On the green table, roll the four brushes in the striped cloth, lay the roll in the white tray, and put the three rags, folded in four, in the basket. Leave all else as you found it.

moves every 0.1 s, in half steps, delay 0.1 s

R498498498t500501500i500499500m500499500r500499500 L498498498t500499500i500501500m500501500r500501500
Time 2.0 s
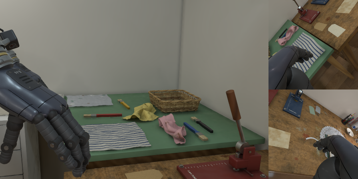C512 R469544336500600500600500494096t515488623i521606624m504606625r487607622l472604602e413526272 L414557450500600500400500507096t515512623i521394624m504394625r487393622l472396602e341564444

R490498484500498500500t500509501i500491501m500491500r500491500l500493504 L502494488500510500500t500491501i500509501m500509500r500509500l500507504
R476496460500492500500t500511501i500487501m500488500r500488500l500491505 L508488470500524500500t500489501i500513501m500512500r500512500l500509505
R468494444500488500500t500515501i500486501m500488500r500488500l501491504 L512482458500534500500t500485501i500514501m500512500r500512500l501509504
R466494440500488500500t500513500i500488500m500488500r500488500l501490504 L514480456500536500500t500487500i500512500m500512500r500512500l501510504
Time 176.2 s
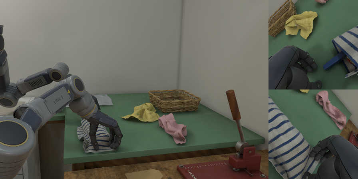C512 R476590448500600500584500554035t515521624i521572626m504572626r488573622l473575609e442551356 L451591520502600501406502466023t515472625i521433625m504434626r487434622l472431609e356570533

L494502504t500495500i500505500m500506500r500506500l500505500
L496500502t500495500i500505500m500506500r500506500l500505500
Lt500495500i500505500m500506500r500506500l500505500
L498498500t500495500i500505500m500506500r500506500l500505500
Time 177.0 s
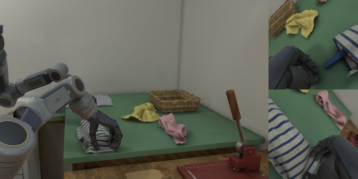C512 R476590448500600500584500554035t515521624i521572626m504572626r488573622l473575609e442551356 L450591521502600501406502466000t515460625i521445626m504448626r487447622l472442609e355570533

L502498488t501494498i500503499m500502499r500501500l500504500
L504500484t502484494i499508497m500505498
L504500484
L504500482t501488495i499506497m500503498
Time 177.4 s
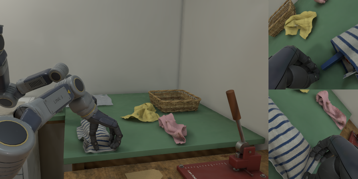C512 R476590448500600500584500554035t515521624i521572626m504572626r488573622l473575609e442551356 L451591518502600501406502466000t515456624i521447626m504450625r487449621l472447609e356570532

L504498482t500498499i500502499m500500499
L504498484
L504498484498500500500m500501499
L504500482
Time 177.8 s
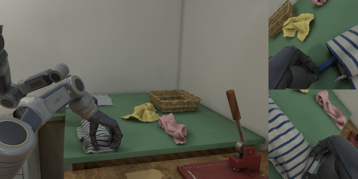C512 R476590448500600500584500554035t515521624i521572626m504572626r488573622l473575609e442551356 L452591515502600501406502466000t514456624i521446626m504449625r487449621l472447609e358571532

L504500482498500498500
L506498484t501496499
L506498484i500503499
L504498484498500500500
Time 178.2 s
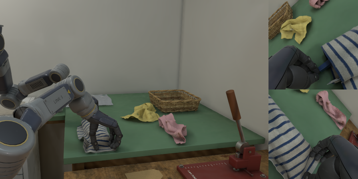C512 R476590448500600500584500554035t515521624i521572626m504572626r488573622l473575609e442551356 L454591511502600499406502466000t515456624i521446626m504450625r487449621l472447609e361572531

L504500484
L504500484498500500500
L504498482
L504498484498500498500e510498504
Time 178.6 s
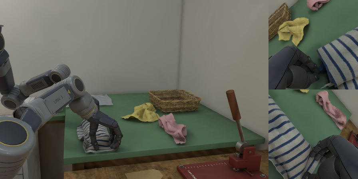C512 R476590448500600500584500554035t515521624i521572626m504572626r488573622l473575609e442551356 L455591508502600498406501466000t515456624i521446626m504450625r487449621l472447609e363572530

L504498486496500498500
L504498488496500498500
L504498486496500498500
L504498484496500498500
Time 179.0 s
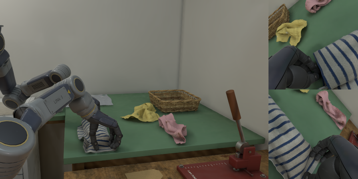C512 R476590448500600500584500554035t515521624i521572626m504572626r488573622l473575609e442551356 L456591505503600496406502466000t515456624i521446626m504450625r487449621l472447609e365572530

L504498486494500498500
L504498486
L502498486496502498500t502483493i499510496m501506498r500504500l500504500
L500496492t504469485i498517492m501510496
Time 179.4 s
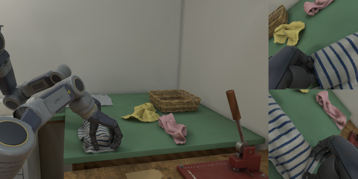C512 R476590448500600500584500554035t515521624i521572626m504572626r488573622l473575609e442551356 L458590502504600492406502466000t515456624i521446626m504450625r487449621l472447609e366572529

L496490506502504500500t505463479i498521490m501511495
L492484516506508502500
L492484522506508502500t507468480
L492484522506508502500t507469481i499523489
